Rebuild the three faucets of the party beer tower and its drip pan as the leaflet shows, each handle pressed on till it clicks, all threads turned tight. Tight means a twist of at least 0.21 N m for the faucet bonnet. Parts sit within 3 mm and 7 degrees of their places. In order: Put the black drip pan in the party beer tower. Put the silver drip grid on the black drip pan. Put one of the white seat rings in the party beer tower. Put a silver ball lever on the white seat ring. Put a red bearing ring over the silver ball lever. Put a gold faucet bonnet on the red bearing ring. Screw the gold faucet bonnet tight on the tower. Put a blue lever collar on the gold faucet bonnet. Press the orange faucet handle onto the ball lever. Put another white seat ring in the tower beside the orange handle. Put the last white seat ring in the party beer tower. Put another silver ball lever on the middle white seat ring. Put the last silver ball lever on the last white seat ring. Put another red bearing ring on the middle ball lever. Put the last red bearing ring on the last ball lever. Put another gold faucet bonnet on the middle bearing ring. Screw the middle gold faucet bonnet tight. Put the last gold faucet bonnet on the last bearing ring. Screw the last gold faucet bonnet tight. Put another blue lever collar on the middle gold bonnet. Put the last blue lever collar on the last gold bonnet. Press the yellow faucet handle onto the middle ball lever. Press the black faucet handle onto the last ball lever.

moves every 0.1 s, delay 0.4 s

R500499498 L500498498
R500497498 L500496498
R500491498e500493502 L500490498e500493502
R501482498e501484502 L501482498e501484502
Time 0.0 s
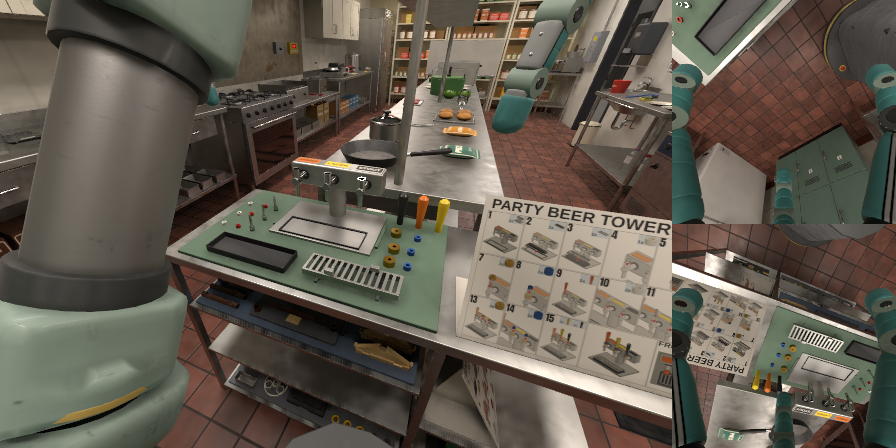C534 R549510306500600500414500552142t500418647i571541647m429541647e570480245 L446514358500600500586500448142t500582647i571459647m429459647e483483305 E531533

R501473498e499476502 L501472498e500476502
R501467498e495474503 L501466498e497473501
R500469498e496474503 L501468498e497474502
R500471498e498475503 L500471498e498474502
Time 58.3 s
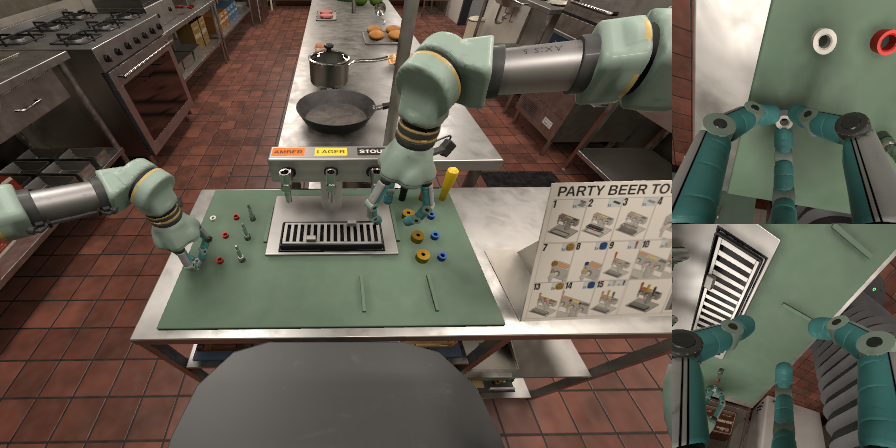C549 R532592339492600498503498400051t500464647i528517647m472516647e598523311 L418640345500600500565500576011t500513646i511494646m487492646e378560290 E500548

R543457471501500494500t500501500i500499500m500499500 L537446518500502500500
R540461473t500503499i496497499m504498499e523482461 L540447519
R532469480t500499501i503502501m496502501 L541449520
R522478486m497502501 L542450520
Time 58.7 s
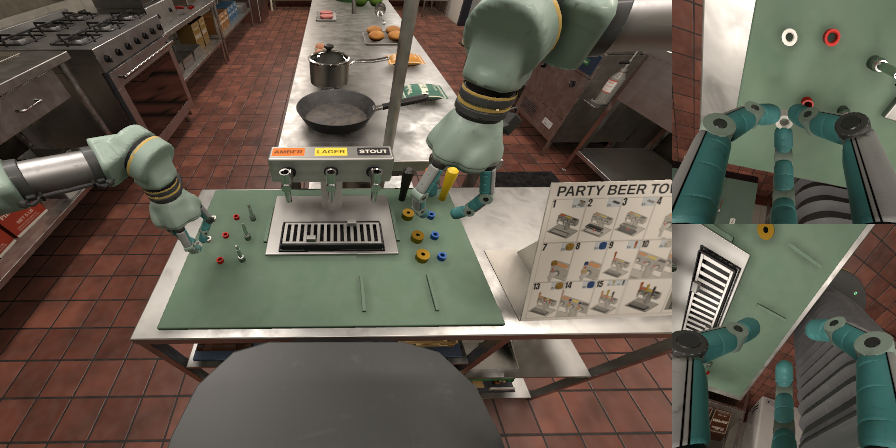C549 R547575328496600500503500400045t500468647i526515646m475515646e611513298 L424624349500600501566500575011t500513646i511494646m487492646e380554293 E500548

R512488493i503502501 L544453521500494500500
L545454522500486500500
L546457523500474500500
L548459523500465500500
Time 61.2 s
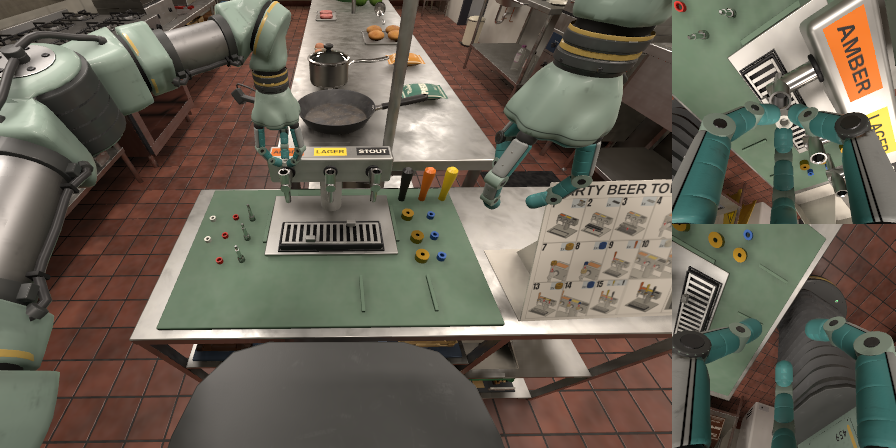C549 R561561318500600500503500400045t500469647i526515646m474515646e620506281 L476588375500600500499500600011t500513646i511494646m487492646e430534321 E500548

L495509499
L497510499
L498510498
L499507498
L499504498
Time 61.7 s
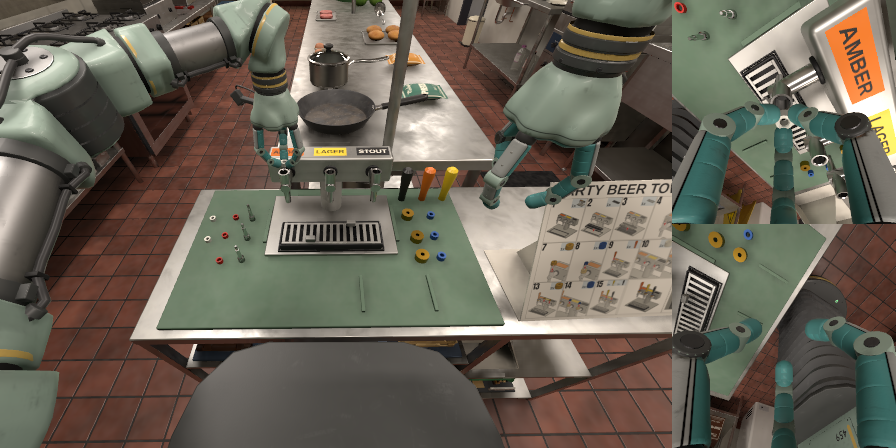C549 R561561318500600500503500400045t500469647i526515646m474515646e620506281 L475589375500600501499499600011t500513646i511494646m487492646e429535321 E500548

hold
hold
hold
hold
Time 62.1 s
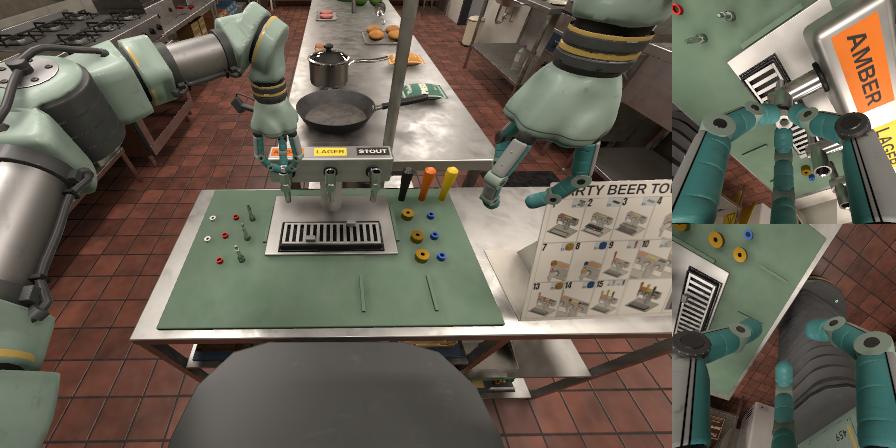C549 R561561318500600500503500400045t500469647i526515646m474515646e620506281 L474593375500600500499500600011t500513646i511494646m487492646e428537321 E500548

hold
L498500498
hold
hold
L498500499
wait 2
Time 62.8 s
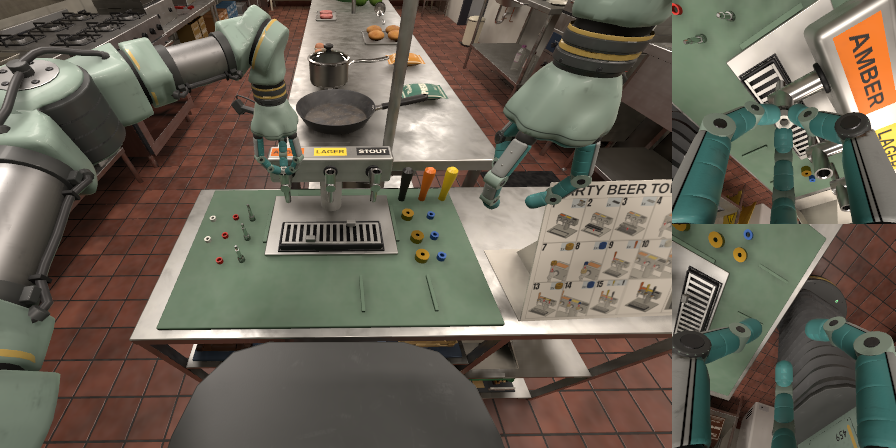C549 R561561318500600500503500400045t500469647i526515646m474515646e620506281 L474593375500600500499500600011t500513646i511494645m487492646e428537321 E500548

Li495503498m508505496
hold
hold
Lt500497499i497502499m504502498
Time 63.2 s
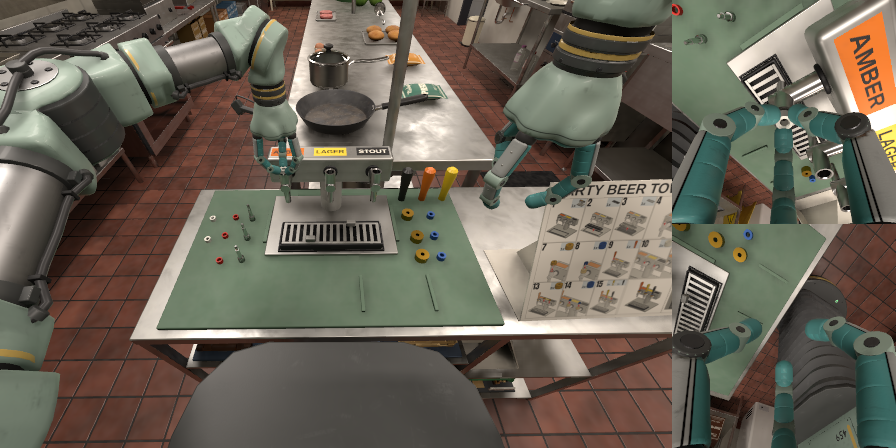C549 R561561318500600500503500400045t500469647i526515646m474515646e620506281 L474594375500600500499500600011t500513646i511494645m487492646e427538321 E500548

Lt500499500i499500500m501500500
Lt500502500i501499500m499499500
Lt500503500i503498500m498499500
Lt500504499i505498500m497498499
hold
Lt500503500i504498501m498499500
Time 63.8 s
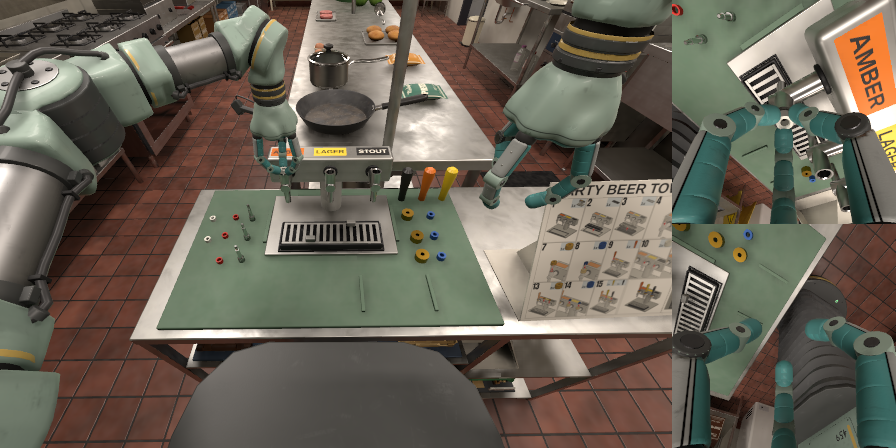C549 R561561318500600500503500400045t500469647i526515646m474515646e620506281 L474594375500600500499500600012t500514646i510494645m486491646e427538321 E500548

Li503498501
Lt500502501
Li502499501
hold
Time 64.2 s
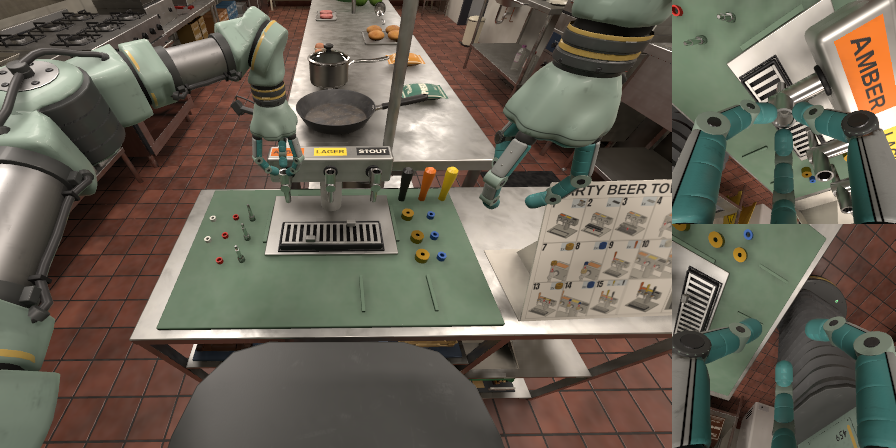C549 R561561318500600500503500400045t500469647i526515646m474515646e620506281 L474594375500600500499500600020t500518646i514492645m483490646e427538321 E500548

Lt500501500
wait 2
L498490498
L495482495
L483480484
L470488471
L460504462
L457520460
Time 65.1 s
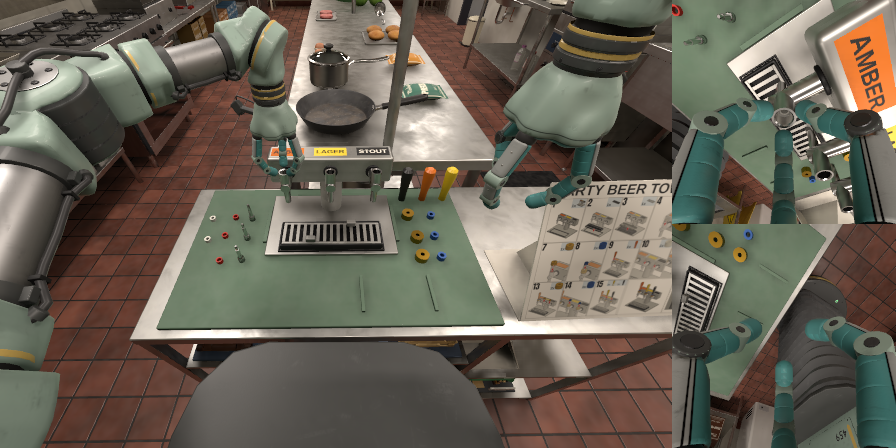C549 R561561318500600500503500400045t500469647i526515646m474515646e620506281 L474593375500600500499500600024t500520646i517490646m482489646e427537321 E500548

L459533462
R499499500 L462540465
L466545468
L470548470
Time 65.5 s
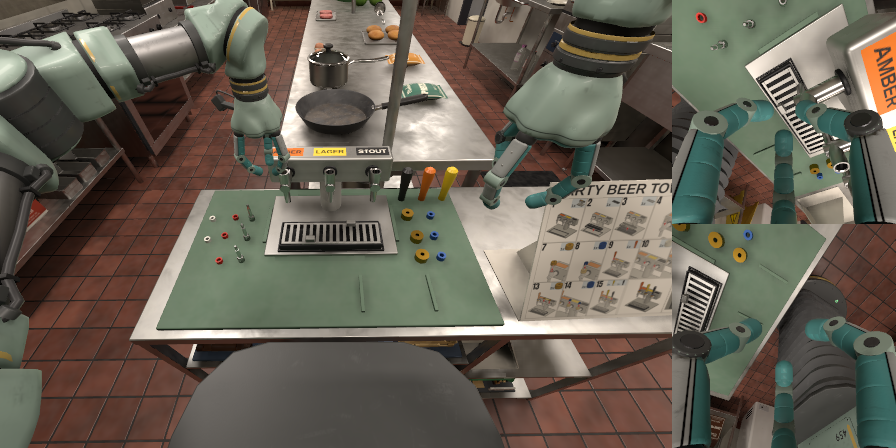C549 R561561318500600500503500400045t500469647i526515646m474515646e620506281 L466589368499600501499499600024t500520646i517490646m482490646e416535317 E500548

L475549474499501500500
L480546479
L487537486
L494526493
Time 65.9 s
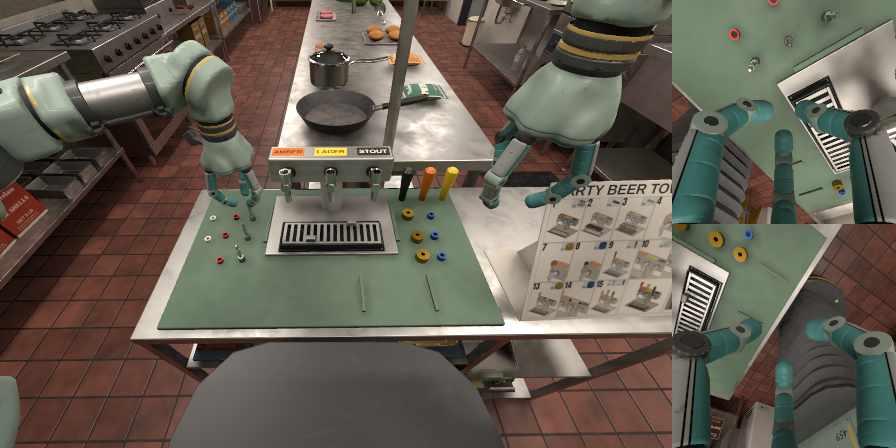C549 R561561318500600500503500400045t500469647i526515646m474515646e620506281 L453602356500600501499499600024t500520646i517490646m482490646e399543309 E500548

L498514497
hold
hold
hold
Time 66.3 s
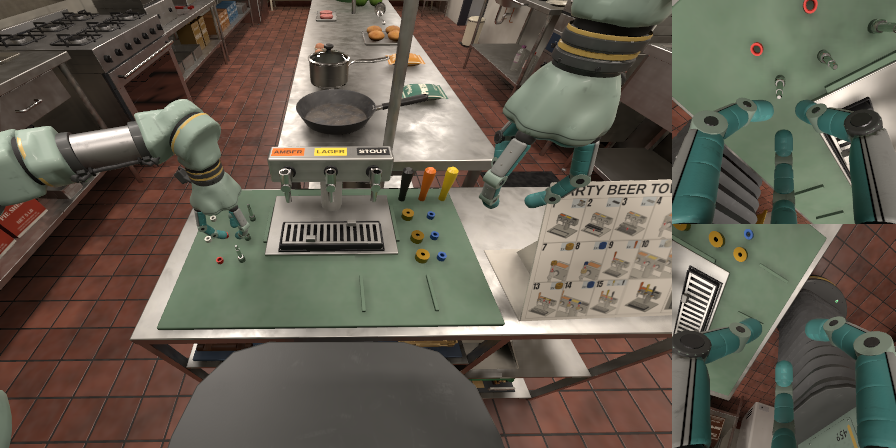C549 R561561318500600500503500400045t500469647i526515646m474515646e621506281 L445618348500600500500500600024t500520646i517490646m482490646e391553304 E500548

hold
hold
L501498500
hold
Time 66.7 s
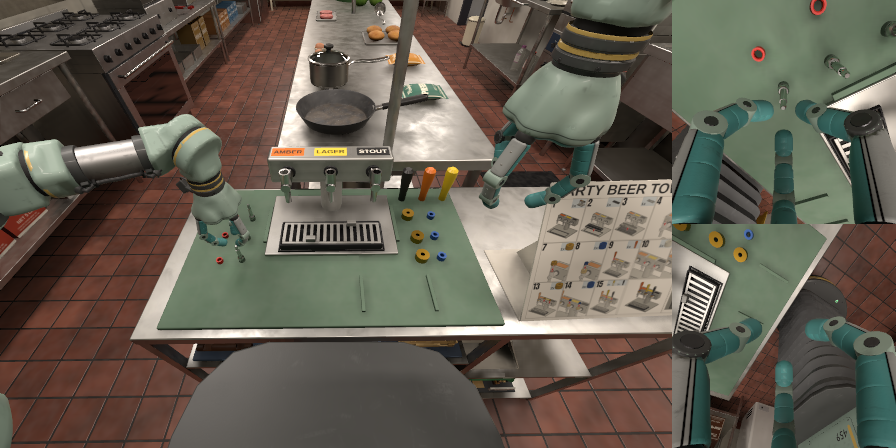C549 R561561318500600500503500400045t500469647i526515646m474515646e620506281 L445622348500600500500500600024t500520646i517490646m482490646e390555304 E500548

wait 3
L500503498
L500508497
L500516496
L500521497
L500523498
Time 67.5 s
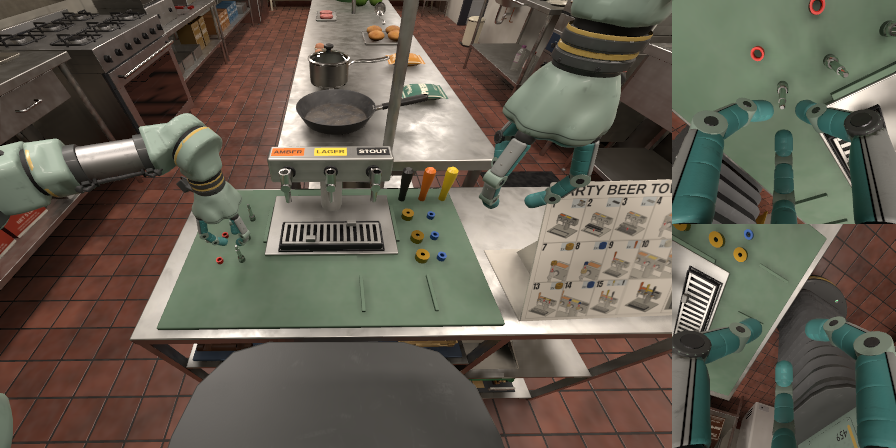C549 R561561318500600500503500400045t500469647i526515646m474515646e620506281 L445622348500600500500500600024t500520646i517490646m482490646e390555304 E500548

L500521499
L500515499
L500510499
hold
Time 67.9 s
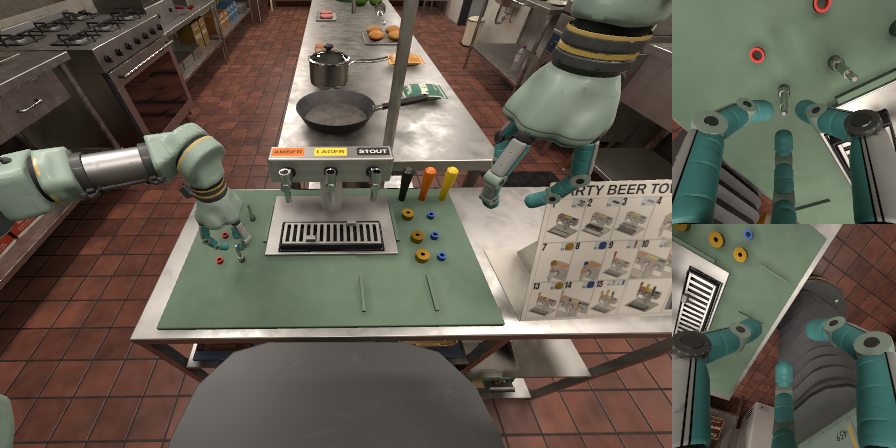C549 R561561319500600500503500400045t500469647i526515646m474515646e620506281 L445627347500600500500500600024t500520646i517490646m482490646e390557304 E500548

hold
hold
L500499499
hold
